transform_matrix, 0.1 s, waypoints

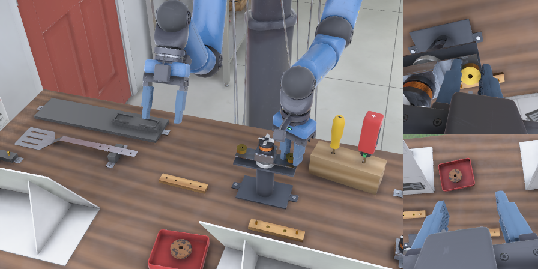R 540 -428 320, 51 -24 -82, -39 -92 3, 66. L 553 -118 150, 0 0 -100, 78 63 0, 27. Base. Camera 1454 -437 1009, -77 8 -64, 15 99 -5
right matrix: 0.764 -0.390 0.513 0.540 -0.308 -0.920 -0.241 -0.428 0.567 0.026 -0.824 0.320; gripper: 0.066
left matrix: -0.628 0.778 -0.001 0.553 0.778 0.628 -0.001 -0.118 0.000 -0.001 -1.000 0.150; gripper: 0.027
base: 0.000 0.000 0.000

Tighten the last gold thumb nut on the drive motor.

right matrix: 0.764 -0.390 0.513 0.541 -0.308 -0.920 -0.241 -0.428 0.567 0.026 -0.824 0.320
left matrix: -0.299 0.954 -0.002 0.553 0.954 0.299 0.000 -0.118 0.001 -0.002 -1.000 0.150; gripper: 0.019
base: 0.000 0.000 0.001
